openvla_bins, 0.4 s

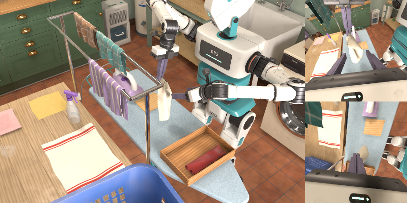R 34 -116 1523, -16 81 56, 80 -22 56, 2. L 135 -38 1453, -49 0 87, 83 -31 47, 80. Base. Camera 2102, -1 -76 -66

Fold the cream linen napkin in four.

128 128 128 128 128 128 6 103 122 122 131 145 134 136 128 128 128
